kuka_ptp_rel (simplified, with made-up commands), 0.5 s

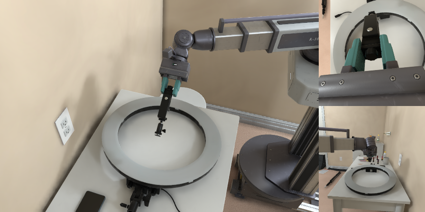R joints -26 83 82 55 -68 105, 560 401 1010, 0 84 -54, 100 -1 0, 29. Torso joints 639. Camera 379 1099 1680, 21 -67 -72, -95 -30 1

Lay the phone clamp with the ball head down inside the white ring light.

PTP_REL {A1 -0.05, A2 -0.3, A3 -0.3, A4 -0.18, A5 -0.01, A6 0.11}
GRIP(0.4)
SET_torso({t1 -31.4})
